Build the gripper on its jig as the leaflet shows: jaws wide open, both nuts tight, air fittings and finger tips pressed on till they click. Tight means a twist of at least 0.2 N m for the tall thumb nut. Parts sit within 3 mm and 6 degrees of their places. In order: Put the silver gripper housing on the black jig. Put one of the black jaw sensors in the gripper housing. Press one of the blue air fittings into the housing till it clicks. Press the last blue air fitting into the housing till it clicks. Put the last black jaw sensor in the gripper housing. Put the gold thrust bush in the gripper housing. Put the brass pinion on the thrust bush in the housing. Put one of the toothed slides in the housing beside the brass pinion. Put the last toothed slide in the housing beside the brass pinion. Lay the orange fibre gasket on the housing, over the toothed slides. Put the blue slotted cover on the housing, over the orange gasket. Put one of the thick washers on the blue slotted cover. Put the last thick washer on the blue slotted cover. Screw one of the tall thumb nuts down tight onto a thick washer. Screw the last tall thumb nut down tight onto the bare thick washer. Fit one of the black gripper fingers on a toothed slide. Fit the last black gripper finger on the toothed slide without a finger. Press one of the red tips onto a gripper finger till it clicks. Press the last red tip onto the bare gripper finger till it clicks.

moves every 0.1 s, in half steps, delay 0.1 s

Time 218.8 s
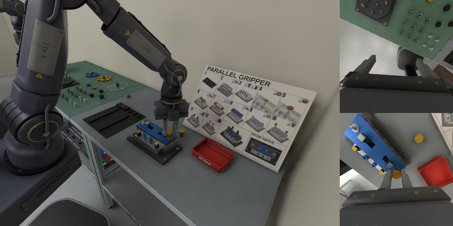C532 R504601375499600500599501511025e450490352 L329568477500600500593500464110e298488409

R497498497498616500500
R497498497498614500500e492500525
R497498497498616500500
R495498497498616500500
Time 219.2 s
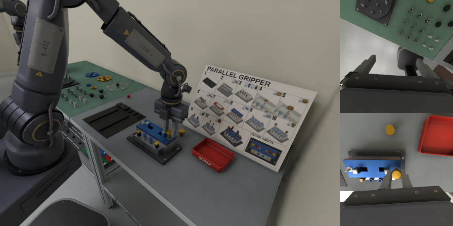C532 R504601375500600500575501433025e449490355 L329568477500600500593500464110e298488409

R495498497498614500500
R495498497498616500500
R495498497498616500500
R496498499499612502500e490504542
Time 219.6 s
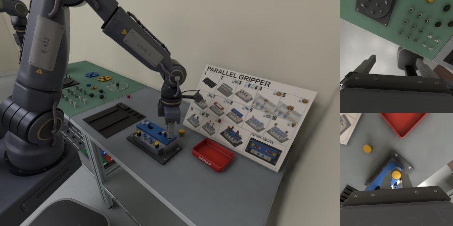C532 R504601375500600501500501400025e447490360 L329568477500600500593500464110e298488409

R496498499499614502500
R496498499498616500500
R496498499498616500500
R496498499499616502500
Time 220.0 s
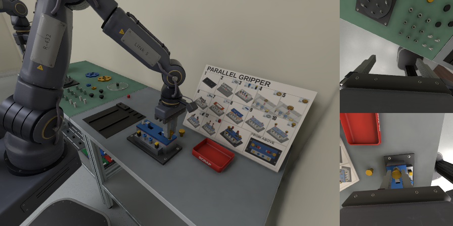C532 R504601375500600500426500433025e445491368 L329568477500600500593500464110e298488409

R496498499499612502500
R496498499499614502500
R496498499498614500500e486526569
R496498501498612500500
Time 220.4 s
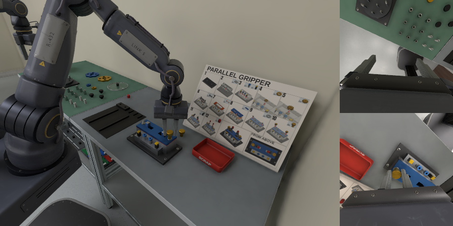C532 R504601375500600500401500510025e443494379 L329568477500600500593500464110e298488409

R498498500498614500500
R498498499500614500500
R498498499500614500500
R498498499498606500500
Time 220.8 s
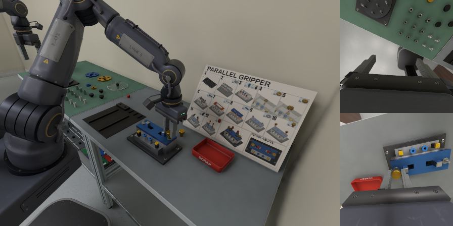C532 R504601375500600500440500580025e440501392 L329568477500600500593500464110e298488409

R498498499498568500500
R498498499500528500500
hold
R498498499
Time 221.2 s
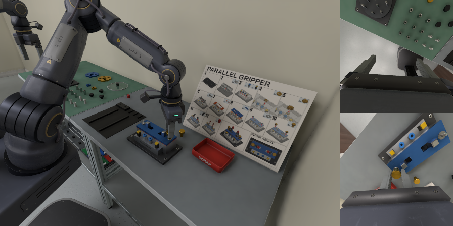C532 R504601375500600500476500597024e439506399 L329568477500600500593500464110e298488409

R498498499500502500510
R498498499500502500508
hold
hold
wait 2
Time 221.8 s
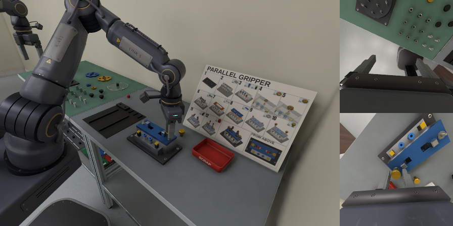C532 R504601375500600500477500597032e439506399 L329568477500600500593500464110e298488409

R500494498500498500500
R500472500500484500500
R503452505500466500500
R513468521502446500500
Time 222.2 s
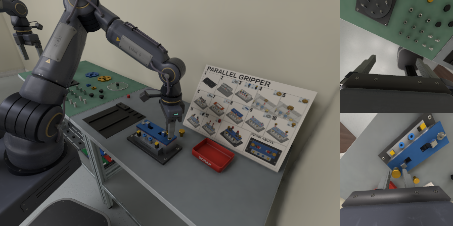C532 R504599375500600500472500596032e438504398 L329568478500600500593500464110e298488409

R524500539502430500506
R530522546500420500500
R527530543500420500500
R524532539500420500500
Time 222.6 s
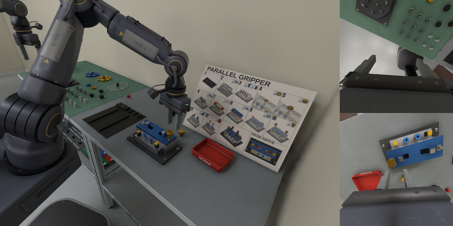C532 R508597382500600500432500573038e440502394 L329568477500600500593500464110e298488409

R524532537502422500500e531516499
R522532540502420500500
R522532540502420500500
R524532539502420500500
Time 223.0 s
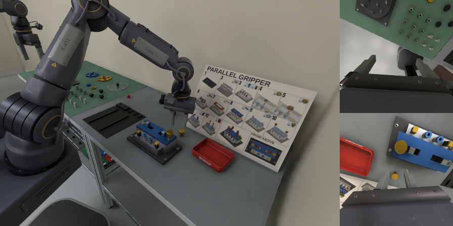C532 R513604391499600500403500524038e447505393 L329568477500600500593500464110e298488409

R521530536502428500500
R513518521502454500500
hold
R498498500500498498500
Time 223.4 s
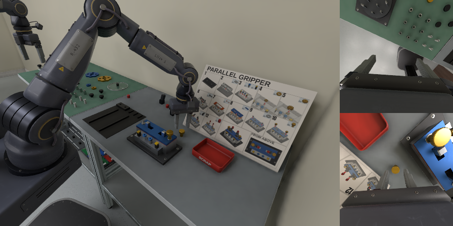C532 R518610398499600500403499475038e453509393 L329568478500600500593500464110e298488409

hold
hold
R500518498
R500538500
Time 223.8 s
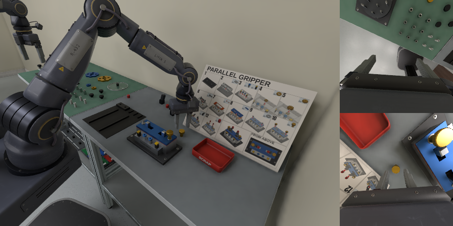C532 R518610399500600500403500474038e452508393 L329568477500600500593500464110e298488408

R500538500
R500526500
hold
R498502499
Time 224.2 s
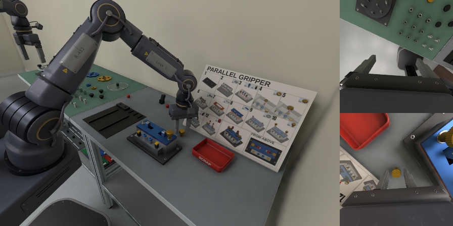C532 R518617399500600500403500474038e455512395 L329568477500600500593500464110e298488409

hold
R498498499500500500462
R500498498
hold
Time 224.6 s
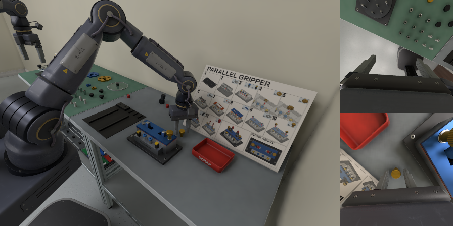C532 R518618399500600500403500474036e455512395 L329568477500600500593500464110e298488409

hold
hold
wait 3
R483460498500470500500
R465422498500440500500
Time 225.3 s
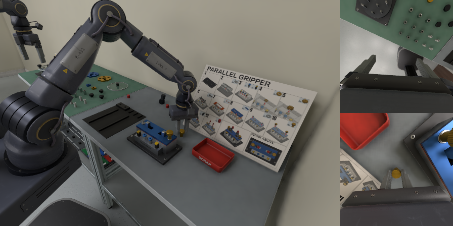C532 R518617399500600500404500472025e455512395 L329568477500600500593500464110e298488409

R436410499502420500500
R415426496500416500500
R401434498500410500500
R395442499499408502500e440438414
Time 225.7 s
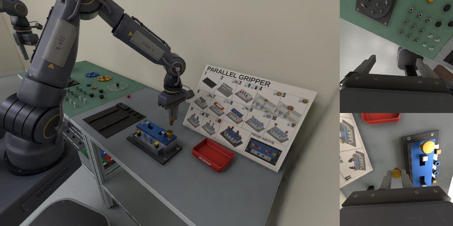C532 R503600399501600501435501424025e445497382 L329568477500600500593500464110e298488408

R395450499498410500500
R395460499498412500500
R415496498500424500500
R444528497500442502500
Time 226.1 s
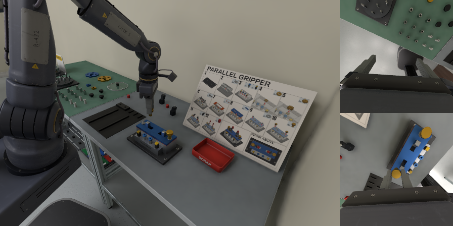C532 R482591399501600500494501400025e434485361 L329568477500600500593500464110e298488409

R471528499500468502500
R489510498500488500500
hold
hold
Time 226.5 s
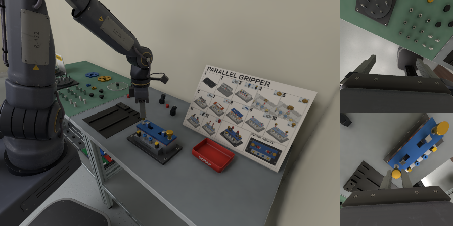C532 R477596399500600500515500401025e434485358 L329568478500600500593500464110e298488409

hold
R500502500
R500506498
R498508499
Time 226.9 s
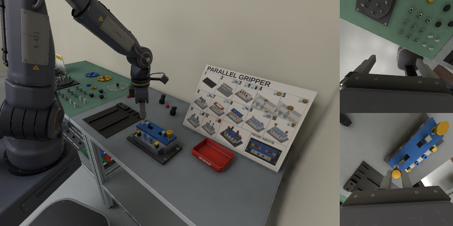C532 R477596399500600500515500401025e434485359 L329568477500600500593500464110e298488409

R498510499
R500510498
R500508498
R500508498
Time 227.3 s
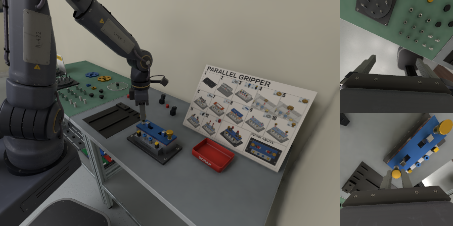C532 R477599399500600500515500401025e434485361 L329568477500600500593500464110e298488409

R500508498
hold
hold
R498500499500542500500
